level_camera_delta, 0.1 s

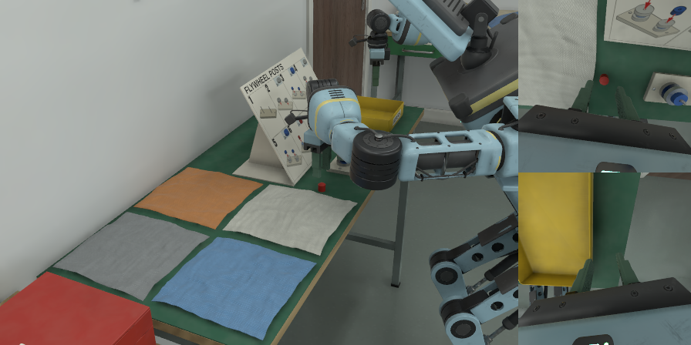R 389 618 1880, 1 100 0, 17 -1 99, 41. L 138 657 1283, 0 100 1, 55 -1 84, 41. Base. Camera 721, -2 46 89, 100 4 0

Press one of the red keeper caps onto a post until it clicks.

R500500500 L500511500499500500495 B500500500
